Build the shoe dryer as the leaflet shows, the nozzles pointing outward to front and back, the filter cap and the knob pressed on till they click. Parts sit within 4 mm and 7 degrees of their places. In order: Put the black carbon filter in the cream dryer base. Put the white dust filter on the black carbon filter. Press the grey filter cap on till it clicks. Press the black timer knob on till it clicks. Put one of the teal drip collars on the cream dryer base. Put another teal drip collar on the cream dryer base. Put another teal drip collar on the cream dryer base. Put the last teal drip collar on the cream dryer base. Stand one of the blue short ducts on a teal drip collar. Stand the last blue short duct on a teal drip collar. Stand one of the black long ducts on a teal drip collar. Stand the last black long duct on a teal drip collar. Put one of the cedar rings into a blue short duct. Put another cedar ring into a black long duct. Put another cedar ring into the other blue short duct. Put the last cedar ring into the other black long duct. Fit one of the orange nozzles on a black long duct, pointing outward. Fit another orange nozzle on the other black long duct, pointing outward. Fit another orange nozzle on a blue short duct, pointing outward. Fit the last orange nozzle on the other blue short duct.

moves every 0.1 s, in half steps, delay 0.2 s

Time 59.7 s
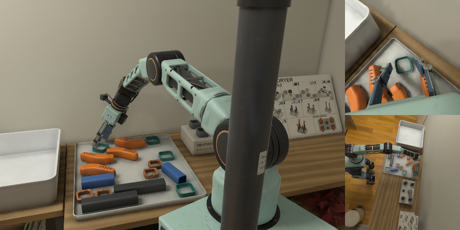C521 R428641542454587516531499595072e497544459

R500510500
R500504500
hold
R500500500500500500460
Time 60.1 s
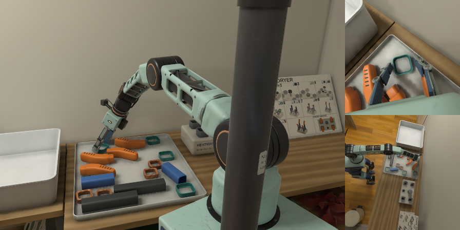C521 R428646542453587516531499595072e497548460

R500500500500500500460
R500500500500500500460
R500500500500500500460
R500500500500500500490
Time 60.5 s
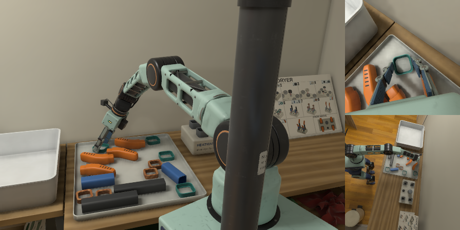C521 R428646542453587516531499595058e497548460

R500500500500500500490
R500500500500500500490
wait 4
R502478500e495484495
R506456501
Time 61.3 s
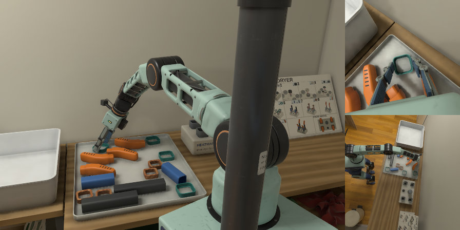C521 R428646542453587516531499595058e497548460

R524434505500504498500
R547430509498508498500
R570432518496512497500
R584446521496516497500
